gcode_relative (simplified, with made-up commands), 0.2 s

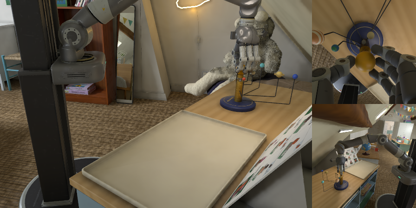R 760 -85 903, 0 0 -100, 8 -100 0, 42, tips 0 -31 176, 30 23 177, 0 34 179, -30 23 176. Base. Camera 237 -1188 1207, 12 92 -38, 99 -13 0

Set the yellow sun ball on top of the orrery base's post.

G91 G1 X-0.2 Y0.3 Z-8.0 A0.0 B0.0 C0.0 S26.9
